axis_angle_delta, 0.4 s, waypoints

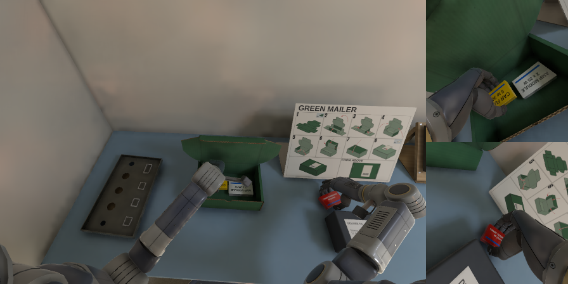R 445 -405 826, 0 0 -100, 88 47 0, 42, tips 16 17 124, 21 74 126, 4 74 125, -12 73 122, -28 87 109. L 479 9 853, 0 0 -100, -100 7 0, 46, tips 15 -13 124, 21 -74 125, 4 -73 125, -12 -72 121, -27 -90 109. Base. Camera 111 3 1502, 65 4 -76, 6 -100 0

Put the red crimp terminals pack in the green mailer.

right position: 0.1 0.1 5.6; rotation: -0.79 0.53 0.30 0.1; gripper: 2.7; thumb: 0.0 1.2 -0.2; index: 0.0 -0.6 -0.1; middle: 0.0 -0.4 -0.1; ring: 0.0 -0.2 0.0; little: 0.0 -0.1 0.0
left position: 0.0 0.1 -3.4; rotation: -0.75 -0.63 0.19 0.3; gripper: 3.2; thumb: 0.0 -0.1 0.0; index: 0.0 0.1 0.0; middle: 0.0 0.1 0.0; ring: 0.0 0.1 0.0; little: 0.0 0.0 0.0
base: 0.0 0.0 0.0
